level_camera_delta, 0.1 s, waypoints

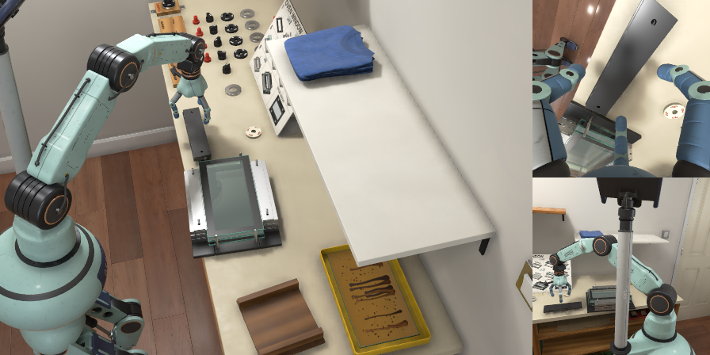R -276 1382 1586, -5 100 -2, 97 5 26, 98, tips 0 -57 146, 49 29 147, -49 28 146. Base. Camera 1491, -2 73 68, 100 3 0

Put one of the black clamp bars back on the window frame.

R497523513501504502499t500500500i500500500m500500500 B500500500
